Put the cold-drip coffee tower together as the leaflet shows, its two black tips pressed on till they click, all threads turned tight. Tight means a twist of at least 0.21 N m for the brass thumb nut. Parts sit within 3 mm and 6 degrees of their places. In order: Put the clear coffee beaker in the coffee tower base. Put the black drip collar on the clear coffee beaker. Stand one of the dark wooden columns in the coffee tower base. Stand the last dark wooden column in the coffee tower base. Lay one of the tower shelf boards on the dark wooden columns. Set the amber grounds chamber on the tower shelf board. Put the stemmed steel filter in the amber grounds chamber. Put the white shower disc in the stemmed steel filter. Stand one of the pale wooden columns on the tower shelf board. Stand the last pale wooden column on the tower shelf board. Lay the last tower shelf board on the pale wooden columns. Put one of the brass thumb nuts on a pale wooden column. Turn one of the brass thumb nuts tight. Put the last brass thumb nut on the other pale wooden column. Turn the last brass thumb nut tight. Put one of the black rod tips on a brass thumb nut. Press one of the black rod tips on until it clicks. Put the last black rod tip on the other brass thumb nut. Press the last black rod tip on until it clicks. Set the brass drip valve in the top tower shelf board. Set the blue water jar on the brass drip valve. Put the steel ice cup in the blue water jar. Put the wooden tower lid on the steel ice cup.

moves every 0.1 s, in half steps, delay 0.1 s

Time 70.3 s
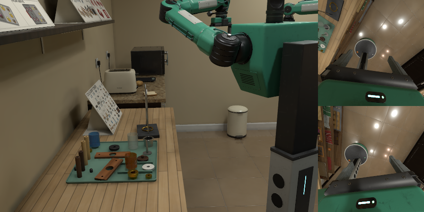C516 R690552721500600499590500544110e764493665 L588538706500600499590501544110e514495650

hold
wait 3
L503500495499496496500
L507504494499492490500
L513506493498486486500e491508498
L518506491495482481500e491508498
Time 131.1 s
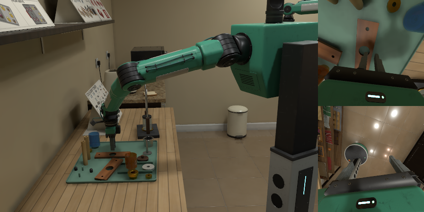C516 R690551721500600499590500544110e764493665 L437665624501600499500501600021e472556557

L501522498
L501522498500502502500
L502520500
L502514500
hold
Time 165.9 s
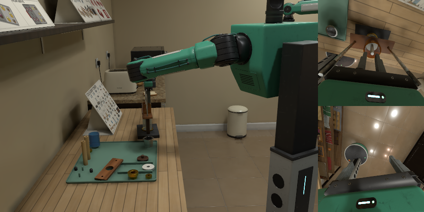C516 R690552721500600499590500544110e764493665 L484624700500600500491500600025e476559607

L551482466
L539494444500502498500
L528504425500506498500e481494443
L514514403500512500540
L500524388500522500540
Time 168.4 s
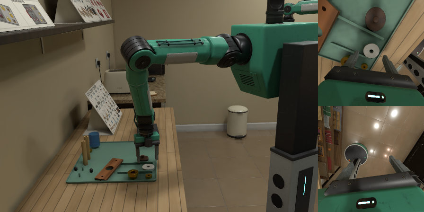C516 R690552721500600499590500544110e764493665 L484661578501600500597499525074e481530526

L502500500
hold
hold
hold
hold
L502498501
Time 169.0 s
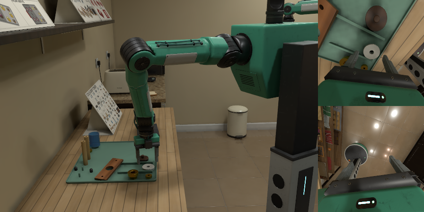C516 R690551721500600499590500544110e764493665 L484663578501600499597499525074e481531527

hold
hold
hold
L502510500
L504520499
L504524499
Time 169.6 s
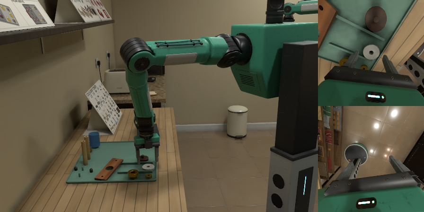C516 R690551721500600499590500544110e764493665 L484664579501600500597499525074e480532527

L502526500
L500522498
L501514498
L501506498
L502500500498502500478
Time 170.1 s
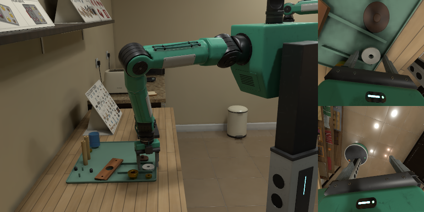C516 R690551721500600499590500544110e764493665 L484670579501600500597499525074e479536530

hold
L500500498500500502500
L500500498
hold
L500496498500500500494
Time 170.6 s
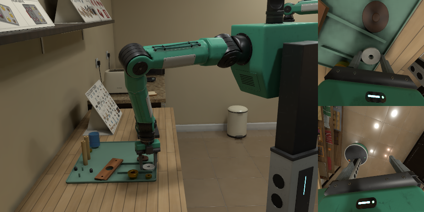C516 R690552721500600499590500544110e764493665 L484670579500600499597500525056e478536531

L500490498
L502484500
L502476500
L503466505500498500500
L506460515500494500500
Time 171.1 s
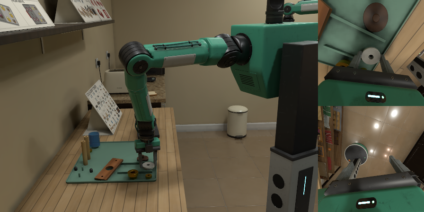C516 R690551721500600499590500544110e764493665 L484667579500600499597500525056e479534529

L509458537500490500500
L514458562500486500500
L518458584500482500500
L520456600500476500500
L524454608500472500500
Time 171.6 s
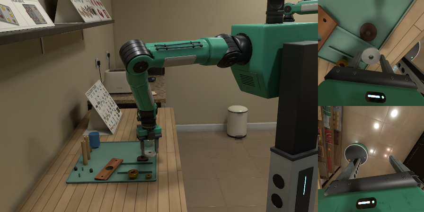C516 R690551721500600499590500544110e764493665 L487656592500600499594500535056e479534529

L524452609500468500500
L525452611502464500500
L525452611502464500500
L522452610500462500500e479538578
L522452610500460500500e481534587
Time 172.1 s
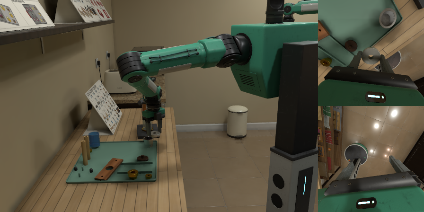C516 R690551721500600499590500544110e764493665 L492643623501600499578500562056e474545543

L523450612502460501500e485530593
L526452611502460501500e490532596
L525450611500458500500
L524452608500458500500
L522452610502460500500
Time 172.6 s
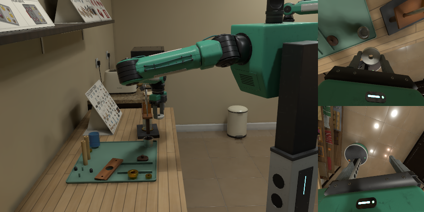C516 R690551721500600499590500544110e764493665 L498631654501600499548501587056e470554569

L522452608502462500500
L518452609500464500500e516508610
L513454608500466500500e519498607
L498458598502472501500
L486466580502478501500
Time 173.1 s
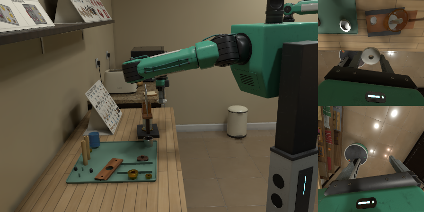C516 R690552721500600499590500544110e764493665 L502618685501600499514501599056e472557598

L469476556500482500500
L456484536500486500500
L439494518502486501500
L427500504502486501500
L430506500500490500500
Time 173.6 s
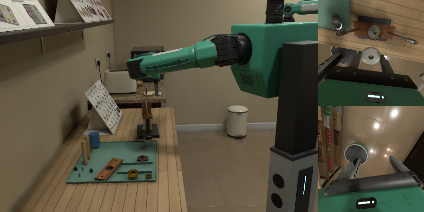C516 R690552721500600499590500544110e764493665 L492613700501600499497501600056e475556609

L440512499500494500500
L460516498
L481518497e500500502
L495512497
hold
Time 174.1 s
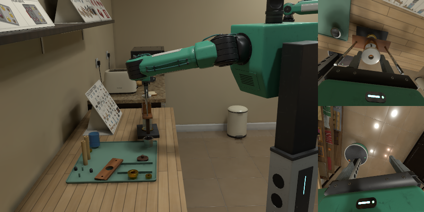C516 R690552721500600499590500544110e764493665 L479617700501600499492501600056e475556608

hold
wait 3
L501498496
hold
hold
hold
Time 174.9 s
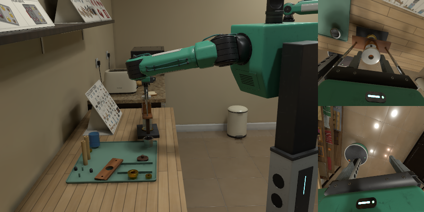C516 R690552721500600499590500544110e764493665 L479617700501600499492501600056e475556607

L500500498
L497504497
L497508497
L499510496
L501508498
L501508498
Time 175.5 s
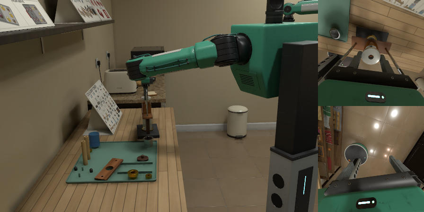C516 R690552721500600499590500544110e764493665 L478619700501600499492501600056e475557607

L501508498
L500508498
L500508498
L501508498
L501508498
